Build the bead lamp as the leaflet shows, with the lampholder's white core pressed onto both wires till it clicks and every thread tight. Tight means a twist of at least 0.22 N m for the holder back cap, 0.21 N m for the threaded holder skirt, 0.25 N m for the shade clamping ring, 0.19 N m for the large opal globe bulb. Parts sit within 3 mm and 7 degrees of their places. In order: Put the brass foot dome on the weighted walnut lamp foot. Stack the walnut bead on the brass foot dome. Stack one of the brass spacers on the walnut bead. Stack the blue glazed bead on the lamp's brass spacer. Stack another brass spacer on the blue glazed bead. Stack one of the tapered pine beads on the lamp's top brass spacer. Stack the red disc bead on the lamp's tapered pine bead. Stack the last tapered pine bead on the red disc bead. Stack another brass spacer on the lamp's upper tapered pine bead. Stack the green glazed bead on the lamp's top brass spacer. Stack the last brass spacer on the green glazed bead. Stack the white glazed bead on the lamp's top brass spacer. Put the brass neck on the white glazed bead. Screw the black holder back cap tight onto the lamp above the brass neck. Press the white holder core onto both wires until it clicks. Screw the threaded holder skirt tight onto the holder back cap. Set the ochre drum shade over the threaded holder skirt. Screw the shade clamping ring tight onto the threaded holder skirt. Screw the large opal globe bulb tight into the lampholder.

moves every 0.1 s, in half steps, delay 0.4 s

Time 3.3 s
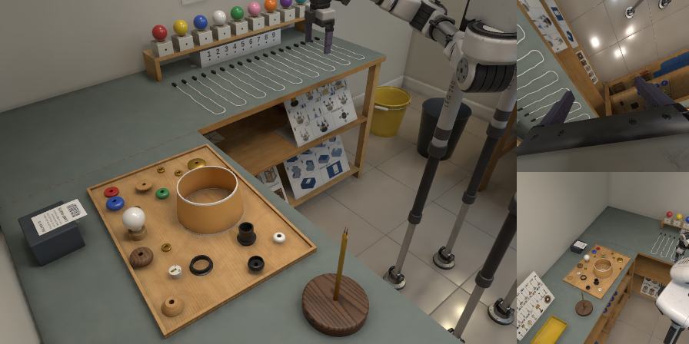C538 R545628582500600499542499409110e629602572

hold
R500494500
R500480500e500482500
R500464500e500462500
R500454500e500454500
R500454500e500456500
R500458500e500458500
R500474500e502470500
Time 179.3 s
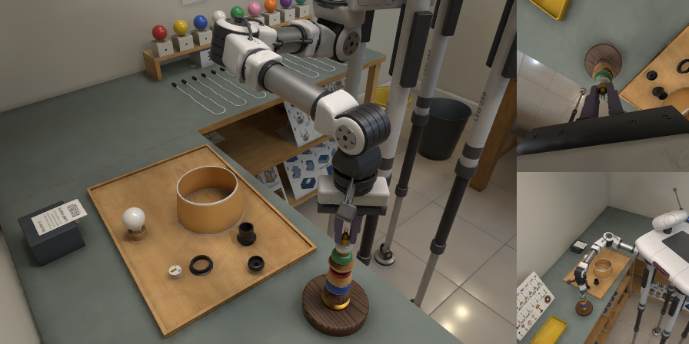C538 R535639375500600500400500509016e485574450

hold
R499496514
R496490536e479496523
R477502555500494500500
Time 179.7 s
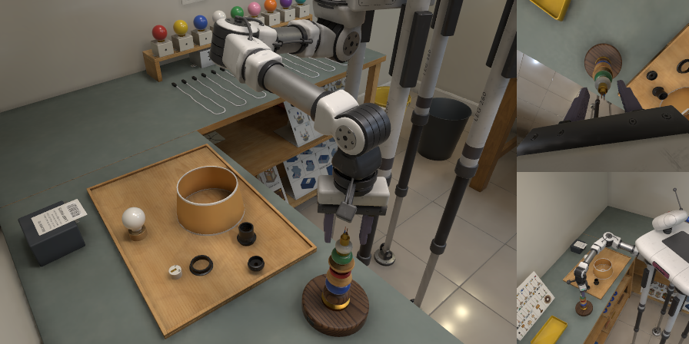C538 R535639375500600500400500509053e485574450

R445534562500486500500
R423562556500482500500
R414576546502480500500
R414582538502480500500
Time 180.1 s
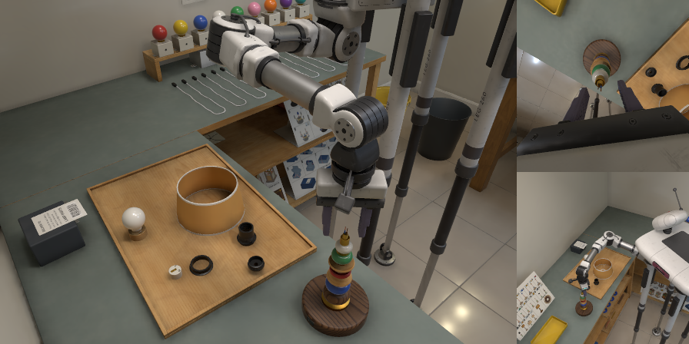C538 R533639382500600500400500507053e481574455

R414584534500480500500
R414586532500480500500
R415586530500480500500
R425580527500482500500
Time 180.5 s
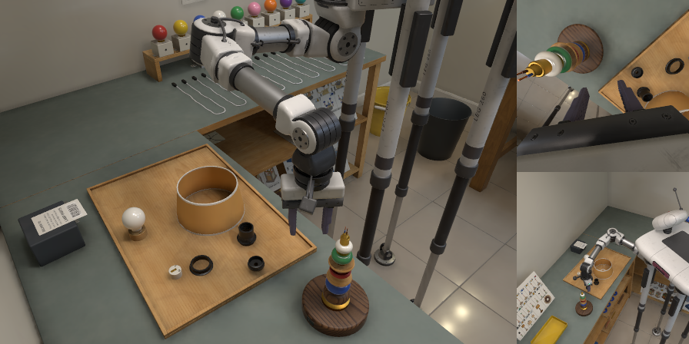C538 R516654392500600500400500493053e470581468

R443566521500486502500
R461548512500492502500
R480534507500496500500
R492522502
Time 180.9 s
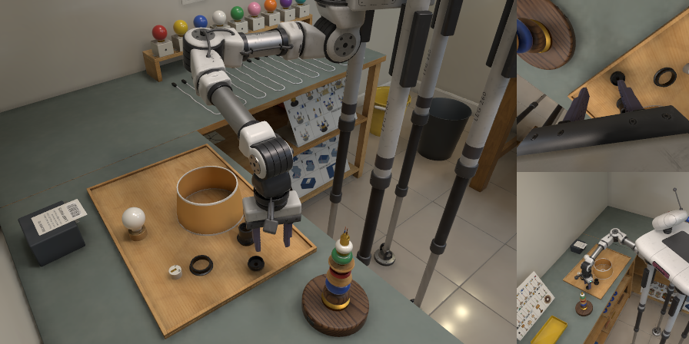C538 R499672399501600500402501479053e464590479

R498514500
R500508500
hold
hold
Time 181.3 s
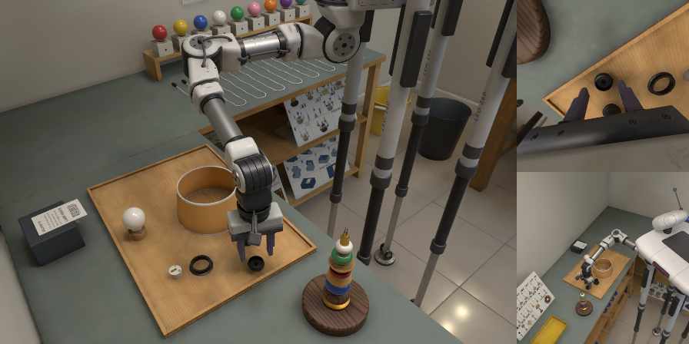C538 R493679401500600500403501475053e463594481

R500500500
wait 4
R500514500
R500526498
R500530498
R500524498
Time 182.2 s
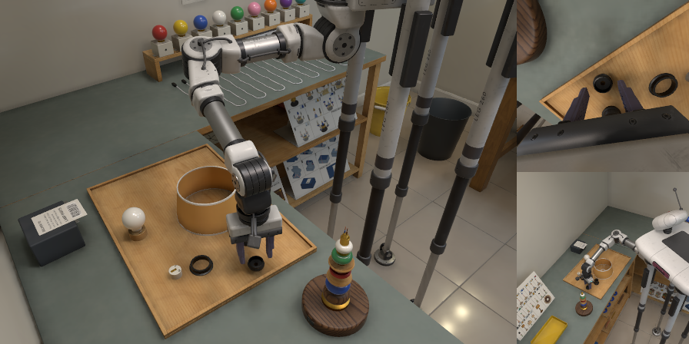C538 R493681401500600500403500475053e463595481

R500518500
R500514500
hold
hold
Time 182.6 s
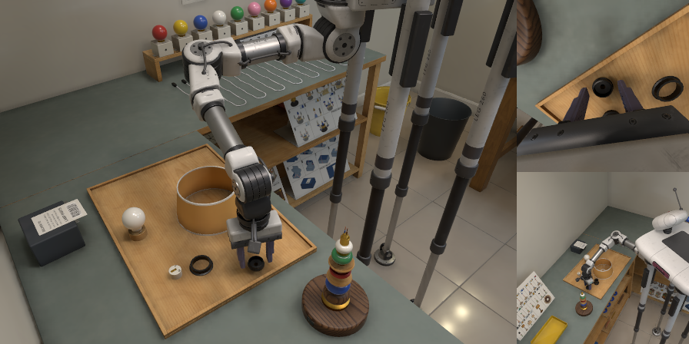C538 R493686400500600500403500475053e463598480

hold
R500500500500500500478
hold
hold
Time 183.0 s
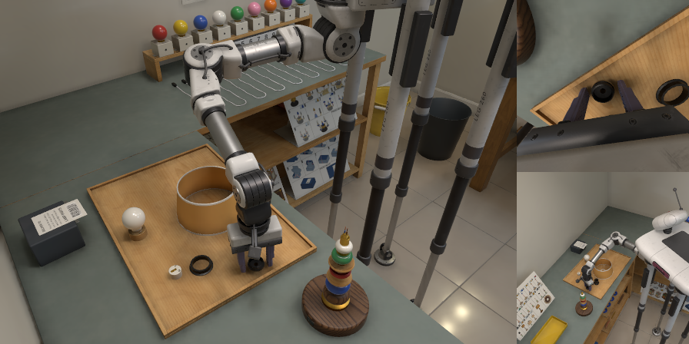C538 R493688400500600500403500475053e463599480

hold
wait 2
R504488498
R512470497500502500500
R528446493500506500490
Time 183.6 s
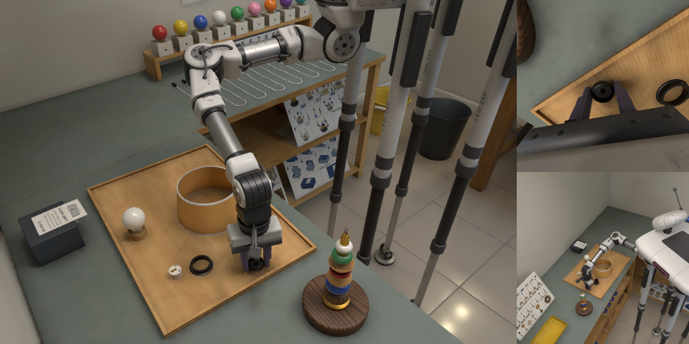C538 R493688400500600500403500475038e463599480

R547424488500512500500
R561408483500514500500
R569402483500516500500
R571400483500516500500
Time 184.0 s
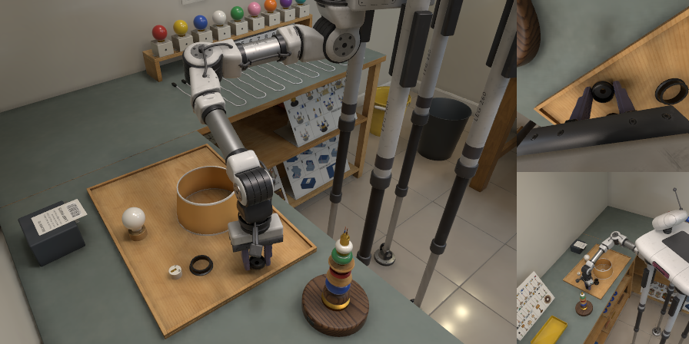C538 R495684400500600500403500476038e463596479

R573400481502516500500
R571400479502516500500
R571402477500516498500
R571402475500516498500
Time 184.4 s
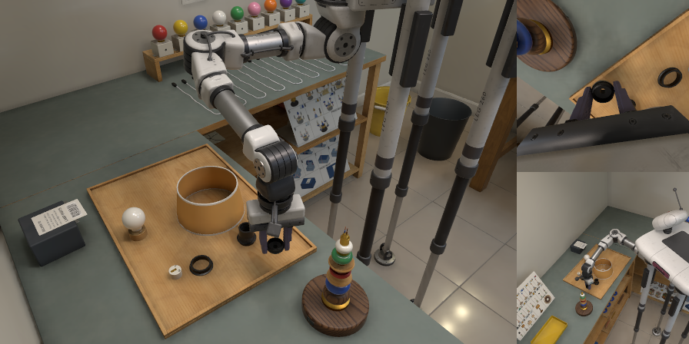C538 R508664396500600499401500487038e466585473

R569404471500516500500
R562416467500514500500
R548438462500512500500
R530464465500508500500
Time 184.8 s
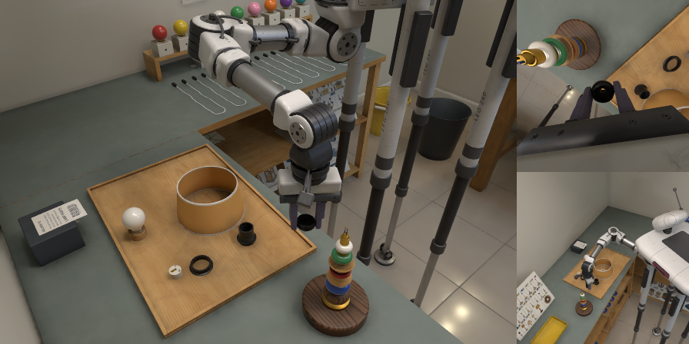C538 R523643392500600500400500499038e473574465

R511488470
R501500476
R499504484
R498502492
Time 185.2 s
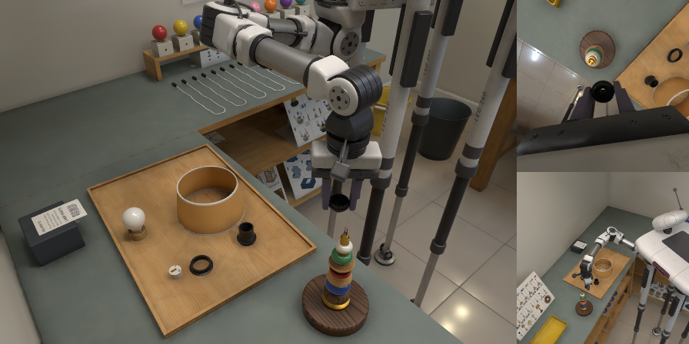C538 R535627384500600500400500508038e482567456

hold
hold
hold
hold
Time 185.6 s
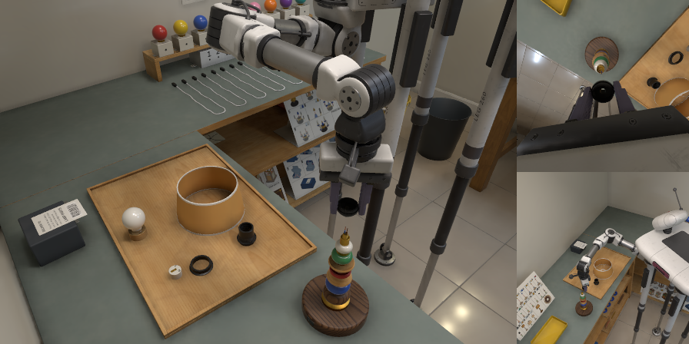C538 R535627380500600500400500509038e484568454

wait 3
R498502492
R499504484
R499506478
R499508478
R499510486
R498514492
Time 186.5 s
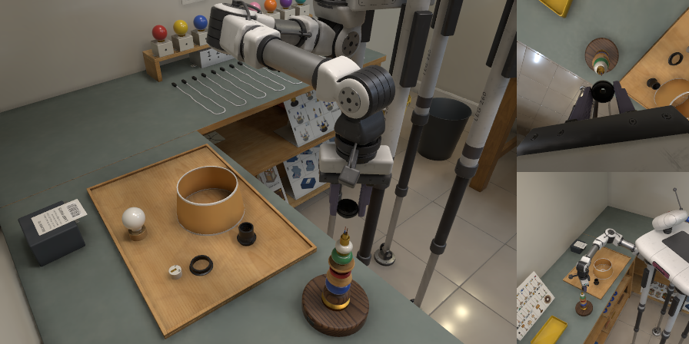C538 R535627379500600500400500509038e484569453

R498518496
R500520498
R500520500
R500516500
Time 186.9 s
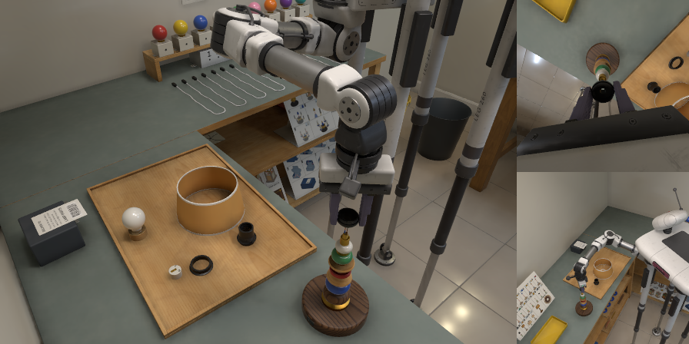C538 R535629375500600500400500509038e486570451

R500512500
R500508500
R500506500
hold
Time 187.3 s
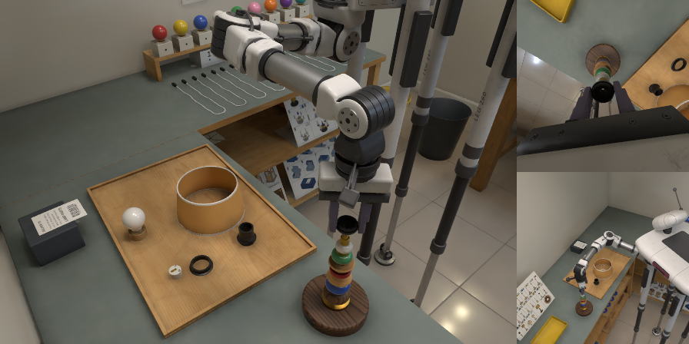C538 R535633375500600500400500509038e486572451

hold
R500502500500526500500
R500502500500556498500
R500502500500586498500
R498504500500606500500
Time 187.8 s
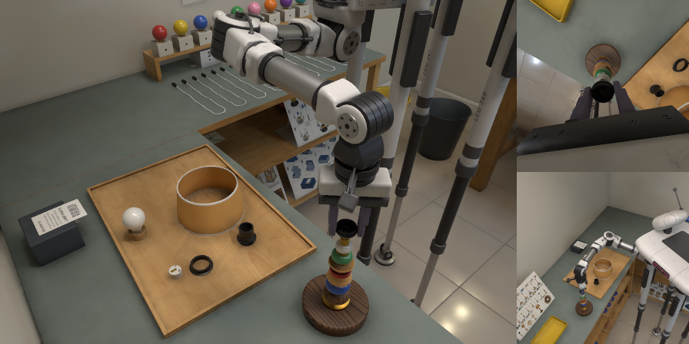C538 R535634375500600500400500509038e486572450

R500504500500616498500
R500504500500620498500e502486504
R500504500500620498500
R500504500500620498500
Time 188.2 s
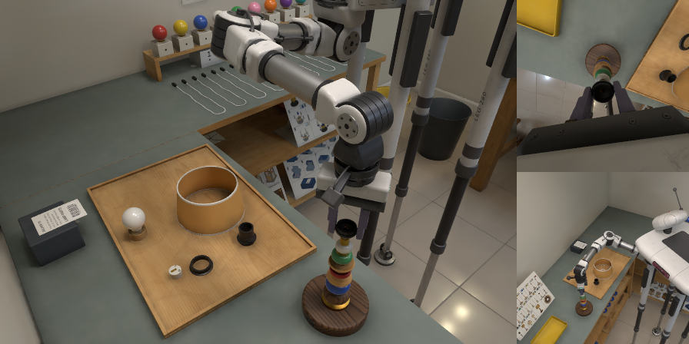C538 R535634375500600500415500553038e486569451

R500504500500618500500
R500504502500612500500
R500504502500590500500
R500504500500564500500
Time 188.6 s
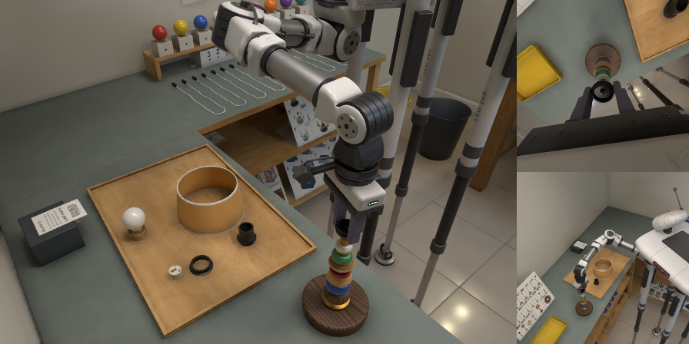C538 R535634375500600500475500597038e487567451

R500504500500534500500
hold
hold
R500500500500500500500
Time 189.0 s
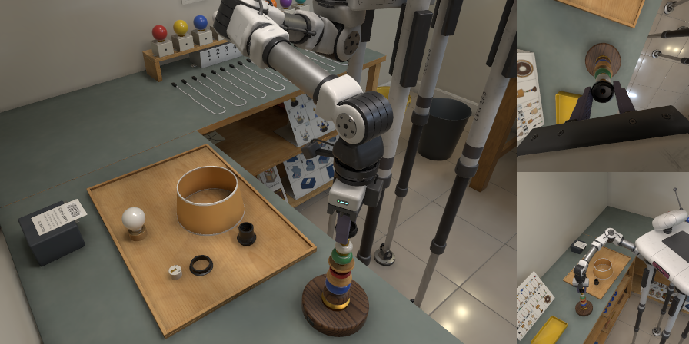C538 R535634375500600500556500583038e489561452

hold
hold
hold
R500500500500500500510
R500500500500500500509
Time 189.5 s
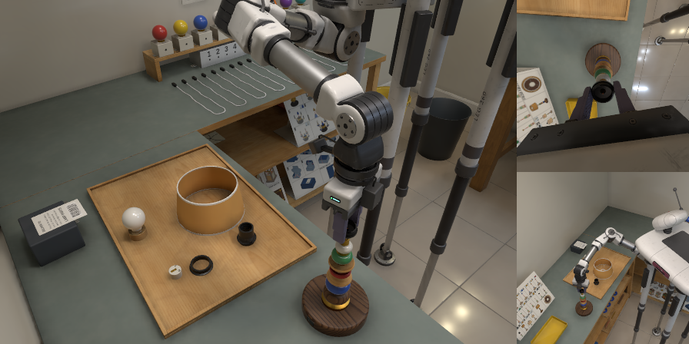C538 R535634375500600500564500577038e490560452

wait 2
R500500500500498500500
R500502500500478500500
R500502500500454500500
R500502500500426500500
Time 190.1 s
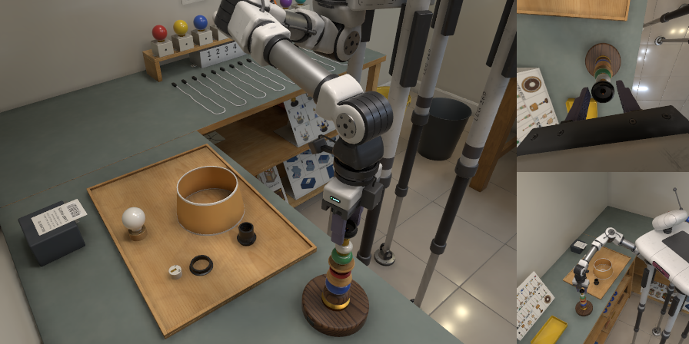C538 R535634375500600500564500577048e490560452

R498500500500402500500
R498500500500390500500
R500500500498388500500
R500502500498386500500
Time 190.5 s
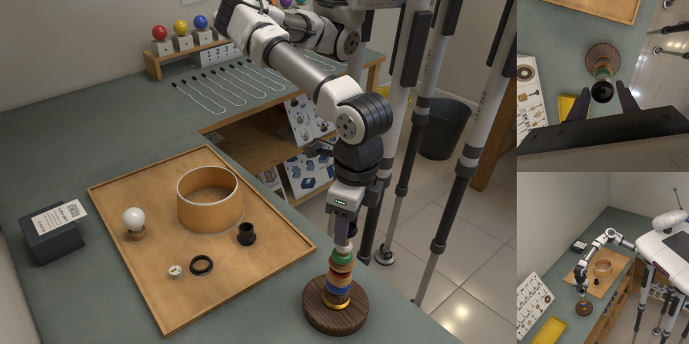C538 R535635375500600500537500593047e489563452

R500500500500386502500
R500500500500386502500
R500500498500386502500
R500500500500386500500
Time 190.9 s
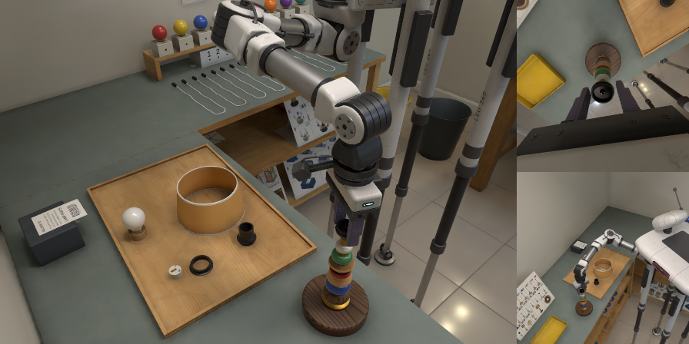C538 R535635375501600500467500594047e487567451

R502500500500386500500
R500500500498386500500
R500500500498386500500
R500500500500388502500
